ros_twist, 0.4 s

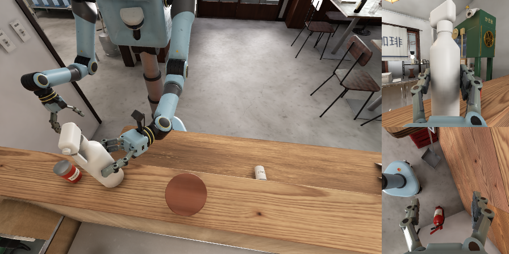R 511 -248 1020, 17 23 -96, 94 -34 8, 104. L 798 141 1282, 83 -44 34, -46 -89 -5, 61. Camera 952 405 1680, -60 -9 -79, -14 99 -1

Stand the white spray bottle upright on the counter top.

right_twist: {linear: {x: 0.000, y: 0.000, z: 0.000}, angular: {x: 0.00, y: 0.00, z: 0.00}}
right_gripper: {position: 0.104}
left_twist: {linear: {x: 0.000, y: 0.001, z: -0.002}, angular: {x: 0.00, y: 0.00, z: 0.00}}
left_gripper: {position: 0.102}
